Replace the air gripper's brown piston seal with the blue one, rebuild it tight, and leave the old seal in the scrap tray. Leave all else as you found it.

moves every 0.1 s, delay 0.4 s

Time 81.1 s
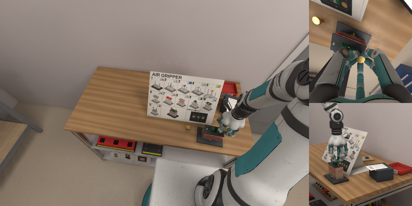C556 R589685334500600500584500446020t500484646i516495646m510516646r488515646l483494646e562538284

R501498500500448500500
R501498500500447500500
R501498500500447500500
R501499500500448500500
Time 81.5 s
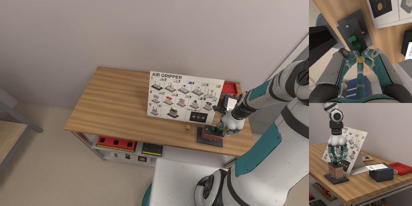C556 R589685334500600500599500511020t500484646i516495646m510515646r489515646l483494646e562538284

R501498500500448500500m489481487l521510486
R501498500500448500500
R501499501500448500500
R501498501500448500500
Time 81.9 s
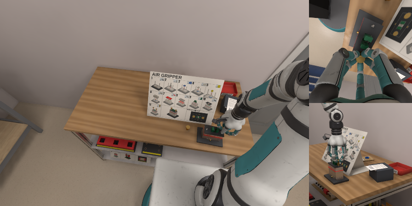C556 R589685334500600500563500578020t500484646i516495646m510515646r489515646l483494646e562538284

R501498501501448500500
R500499501501447500500
R500498501500447500500
R500498501500448500500
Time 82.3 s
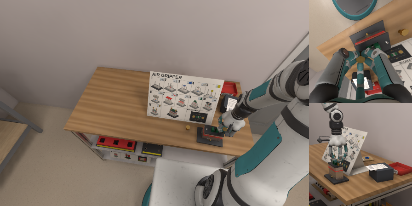C556 R589685334500600499482501598020t500483646i516494646m510515646r489515646l483494646e562538284

R500499501500448500500
R499498500501448500500
R499499500500448500500
R500499500500448500500
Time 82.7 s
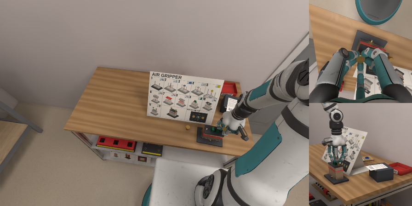C556 R589685334500600500424500565020t500483646i516494646m510515646r489515646l483494646e562538284

R500499500500448500500
R500498499501461500500i479509487r512483488l520510486
R500497499501482500500
R500497499
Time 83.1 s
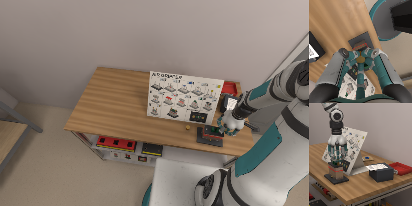C556 R589685334500600500400500493020t500484646i516494646m511515646r489516646l484495646e562538284

hold
hold
R500498499
R500493499t500511494i484508490m491484490r509486491l516508490
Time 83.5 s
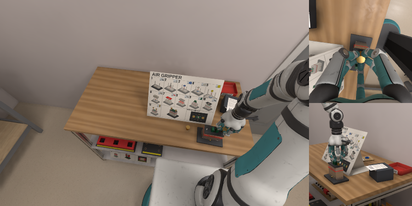C556 R589684334500600500418500442020t500484646i516494646m511515646r489516646l484495646e561538283

R499486499500501500500t500509495i487507492m493487492r507488493l513507492
R492479501500507500500t500507497i489506494m494489494r506490495l511506494
R483475503500515500500t500506497i491506495m495490495r505491495l509506495
R471481506500526501500t500505497i492505495m496491495r504492495l508505495
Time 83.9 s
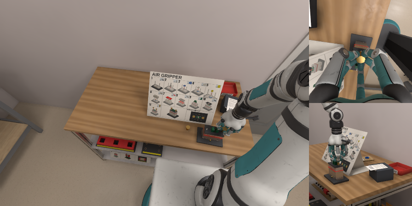C556 R589684334500600500418500442020t500484646i516494646m511515646r489516646l484495646e561538283

R462491508500535501500t500505498i492505496r504493496l507505496
R458498509500538500500t500504498i493504496m497492496
R458504510500539500500i494504497r503494497l506504496
R458508510500539501500t500504498
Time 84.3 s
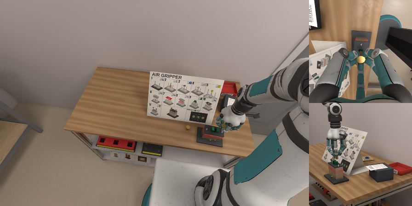C556 R584675335501600500410501456021t500483646i517495647m511516647r489516646l483495646e557535277

R458512510500539501500m497493496l506504497
R458516510500540501500t500503498
R458520510501540501500
R458522510501540501500m497493497l506504497
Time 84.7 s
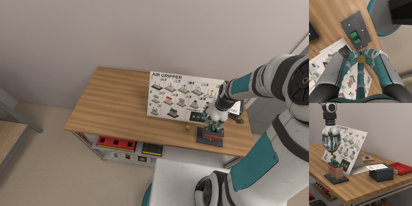C556 R564676340501600500402501518022t500483646i518495647m512516647r489516646l483495646e550535277

R458523510500539501500i494504497
R458524510500539501500
R458524510501540501500
R458524510501540501500
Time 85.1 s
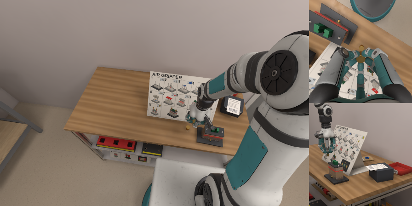C556 R547683344501600500423501564022t500483646i518495647m512516646r489516646l483495647e547537284

R458524509500540501500
R457525510500541501500
R459524510501539500500
R462523509501536500500
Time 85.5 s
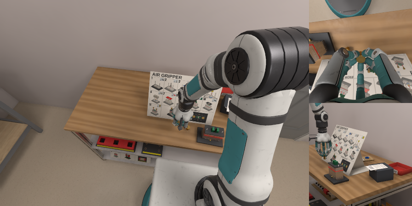C556 R529693348501600500472500596022t500483646i518495647m512516647r489516646l483495647e539542296

R472520506501527501500
R485517503501515501500
R496511500500506501500
R500504500
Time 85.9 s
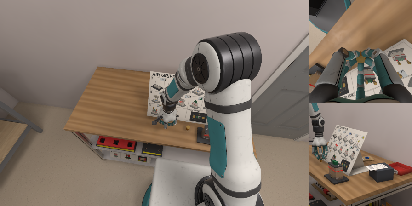C556 R511704353501600499529500596022t500483646i518495647m512516647r489516646l483495647e528551306

hold
hold
Rt500503499l505503497
Rt500501500i497502499m498497499r501497499l503501499
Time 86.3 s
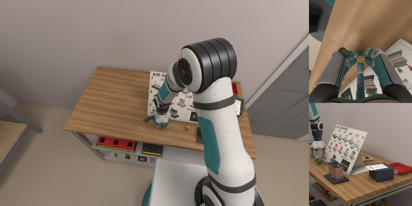C556 R505710354501600499548500588022t500483646i518495647m512516647r489516646l483495647e522557311

R501500499501499500500t500500499i500500501m500501500r500501500l500501500
Rt500499500i501500500l499500500
R501499498500500500500m501501500r500501500
R501493499t500499500i501500499r499501500l499500500
R502486499t500498500i502500500m502501500l498500500
R510479497t500494500i506498500m503504500r497504500l495498500
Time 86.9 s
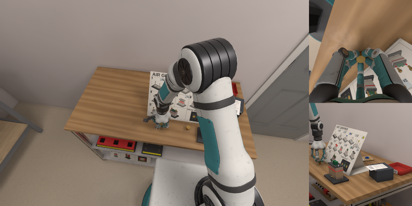C556 R505710355500600500547500588023t500482646i518494648m512516647r488517646l482494647e522557311

R521475494500498500500t500493500i507497500m503505500r496505500l493498500
R535474490500496500500t500494500m502503500r497504500
R545474488500495500500r498501501l497499500
R551473487500494500500l499499500
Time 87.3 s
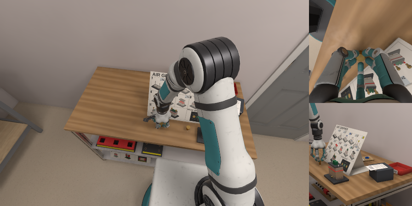C556 R505708354500600500547500588026t500481646i519494647m513518647r488518646l481494647e523555309

R553472487500494500500r500499500
R554473486500494500500
R554473486500494499500
R554475486499494499500
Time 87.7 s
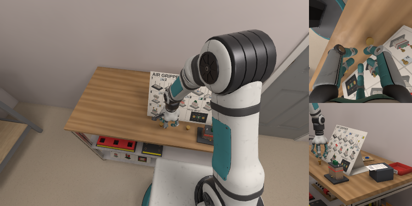C556 R521696351500600500542500591038t500473646i526491647m515521647r484522647l475492647e536544298

R555477486499494499500
R557482486500494499500
R557487485500494499500
R554495487500494499500
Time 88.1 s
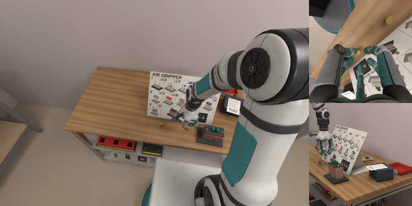C556 R541686346499600501535500594037t500473646i526491647m516521647r484521647l475492647e544539289

R547502488499495499500
R532508492499497499500
R517510496500498499500
R507507499
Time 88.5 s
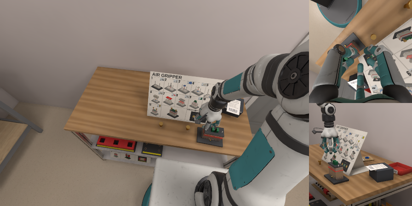C556 R564678340499600501526500596037t500473646i526491647m516521647r484521647l475492647e551535279

R502502499
hold
hold
Rm501501500r500501500l499500500
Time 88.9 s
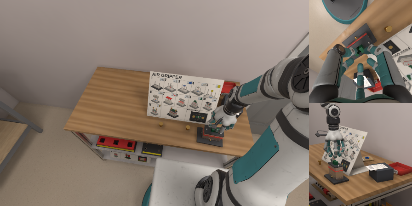C556 R578681337499600500521500598037t500473646i526491647m516521647r484521647l475492647e556536280

Rt500491504i513496504m506508503r495508503l487496504
Rt500470507i541487504m517524506r483524506l461487505
Rt500452504i565479495m529540503r471540503l438480497
Rt500451497i565479485m531543497r469543497l432478484
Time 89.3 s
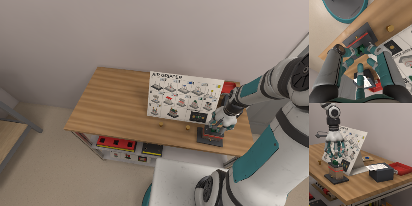C556 R579681337500600500521500598037t500473646i526491647m516521647r484521647l475492647e557536281

Rt500464493i550484479r477531494l453485483
Rl476492487
Ri512496491l489496491
Ri506498495l492497493
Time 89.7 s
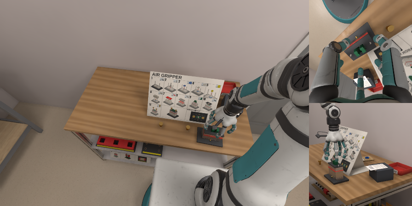C556 R579681337500600500521500598108t500436653i573476651m536550653r464550653l430477651e557536281

Rm501501499l492497493
Rt500505500m500500499r501499500
R500502499t500509500m498497499r503496500
R500506499t500511500m496494500r505493500
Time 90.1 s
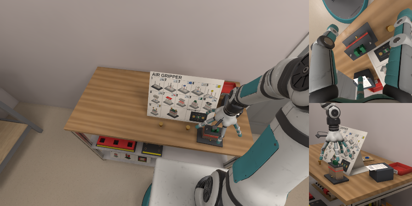C556 R579681337500600500521500598158t500410646i610464632m552572647r447572647l394465635e557536281

R500513499t500511500m494492500r506492500
R500518499t500508500m494492500r506492500
R500521499t500506500m494491500r506492500
R501522499t500504500m494491500r506491500
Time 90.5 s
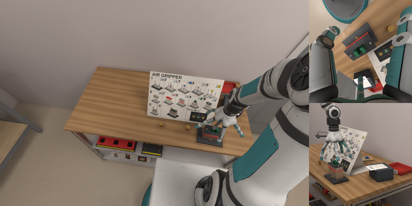C556 R579682337500600500521500598155t500417647i613463629m551570647r449570647l387463629e557536281

R501521499t500504500m493491500r506491500
R500518499t500505500m493491500r506491500
R500516499t500507500m493491500r507491500
R500515498t500508500m493491500r507491500
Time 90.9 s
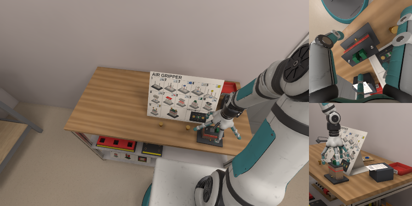C556 R578690337500600500521500598131t500427647i613463629m543560647r457560647l387463629e559539287

R500515498t500508500m494492500r506492500
R500514499t500508500m497496500r503496500
R501512499t500508500m498497500r502497500
R501508499t500508500
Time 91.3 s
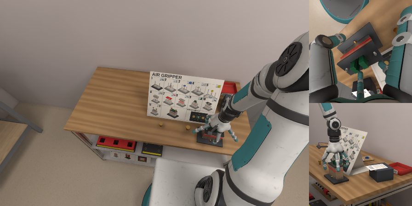C556 R579698337500600500521500598109t500434647i613463629m535549647r464549647l387463629e562543295

R500504499t500505500
Rt500501500m499498500r502498500
Rt500504499i497501503m497496499r503496499l503501503
Rt500501500i500500499m500499500r500500499l500501500
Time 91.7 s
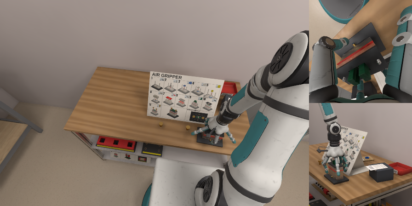C556 R579705336500600500521500598092t500445647i613463629m531543647r469543647l387463629e565548301

Rm499499500r501499500
Rt500503500m498497500r502497500l499500499
R501499499500499500500t500505500m497496500
Rm497496500r503496500
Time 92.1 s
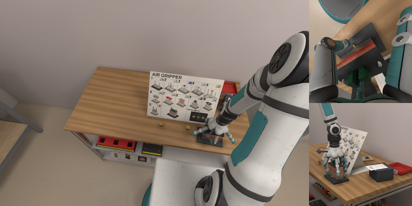C556 R578705336500600500521500598085t500448646i612464630m529540646r471541647l388463630e565548301

R500499499500500500500t500505500m497496500r503496500
R500500499500501500500t500505500m497496500r503496500
Rt500505500m497496500r503496500
Rt500505500m497496500r503496500
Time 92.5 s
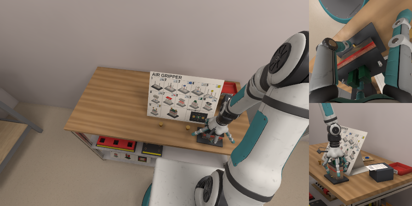C556 R579705337500600500520500598079t500452646i609465633m528538647r472538646l390464632e565548301

Rt500504500m497496500r503496500
Rt500504500m497496500r503496500
Rt500504500m497496500r503496500
Rt500504500m497496500r503496500
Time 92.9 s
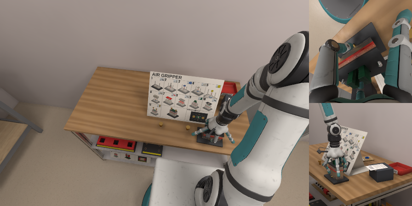C556 R579705337500600500521500598068t500458646i609465633m524533647r476534646l389464631e565548301

Rt500504500m497496500r503496500
Rt500504500m497496500r503496500
R500499498t500504500m500500499r500499500
Rt500504499i504499496m498496499r502497499
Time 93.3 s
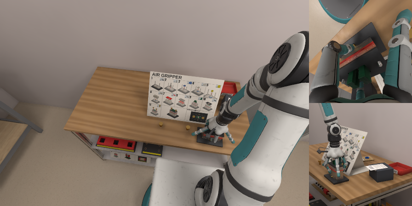C556 R579705337500600500521500598057t500463646i609465633m521529647r479529646l389464631e565548301

Rt500515494i502499499m491487494r509487494l501500500
Rt500525487i499500501m485478488r515478488l503501503
Rt500529483i495501504m483475485r517476485l506502505
Rt500530483i494502505r515476486l506502504
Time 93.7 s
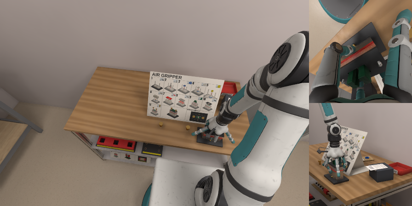C556 R578705336500600500521500598052t500466647i609465633m520528647r480528647l389464631e565548301

Ri494502505m486476486l505502504
Ri495502504r512476486l506502504
Ri496502503m487475486l507502504
hold
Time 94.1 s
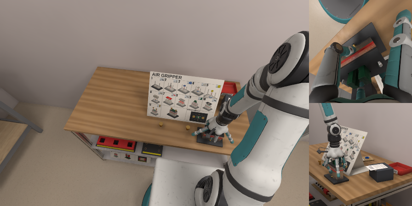C556 R578705336500600500521500598046t500468646i606465635m516526646r485526646l396466637e565548301

R501498499m488475486r511475486l505501503
Ri498500501l506502503
Ri497501502
hold
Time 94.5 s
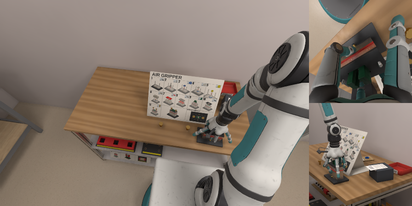C556 R578705336500600500521500598046t500468646i601467639m516526646r485526646l402469641e565548301

Ri497501502m489474486r510475486l503501501
R500496499
R500493499
R500489498
R500486498r509474487
R500483498
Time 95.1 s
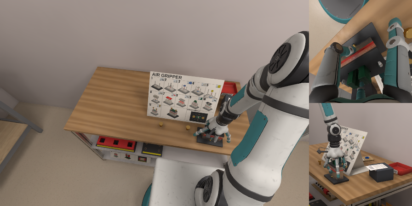C556 R579705336500600500521500598046t500468646i597469642m516526646r484526646l410471644e565548301

R500478499
R500475499m490473486
R500474498
R501474498
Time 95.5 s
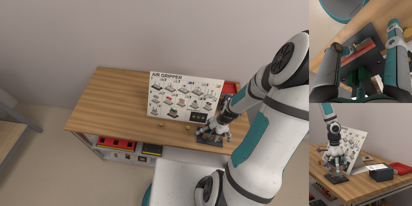C556 R578702336500600500521500598046t500468646i596469642m516526646r484526646l411471645e564546298

R501474498t500530483m491473486r508474486
R500476499
R500482499
R500488499
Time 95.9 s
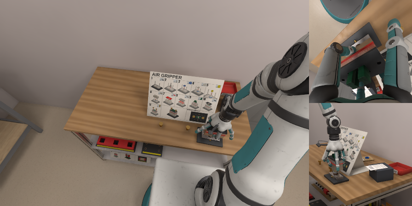C556 R578694336500600500521500598046t500468646i596469642m516526646r484526646l411471645e561541291

Rm492474487r507474487
hold
hold
hold
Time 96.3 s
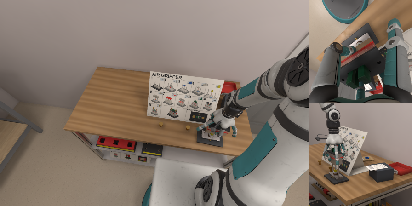C556 R578685336500600500521500598045t500468646i596469642m516525646r484525646l411471645e558537284

hold
Rm493473487r506474487
R501498499
hold
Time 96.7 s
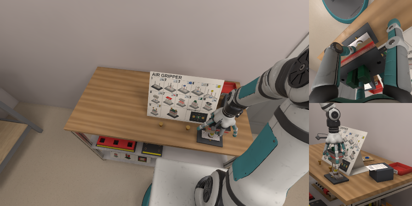C556 R578684336500600500521500598045t500468646i596469642m516525646r484525646l411471645e557537283

hold
Rm494473487
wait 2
R504497499500498500500
R510496499500496500500m495473487r505474487
R519494500500493500500
R529493500500490500500
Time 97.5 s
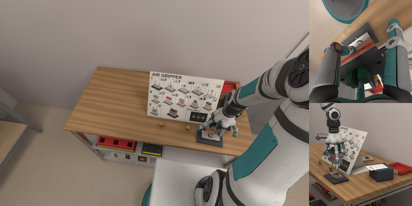C556 R579684336500600500521500598045t500467646i596469642m516525646r483524646l411471645e557537283

R539492500500486500500
R545491500500483500500
R546492500500482499500m496474487r504475488
R544493500500483499500
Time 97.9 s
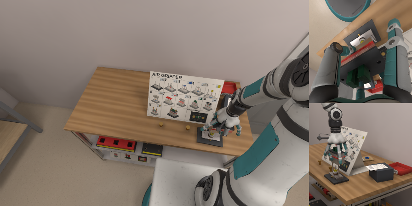C556 R584683337500600500513500599045t500467646i596469642m517524646r483524646l411471645e559538283

R536496501500486499500
R527500500500490499500
R519513500500493499500
R513526499500495500500
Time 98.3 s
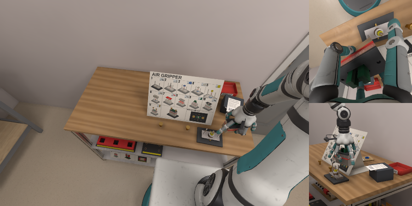C556 R603681337500600500488500599045t500467646i596469642m517524646r483524646l411471645e566539284

R508537499500496500500
R505543499t500531482m497473488r503474488
R502541499500499499500
R500535499
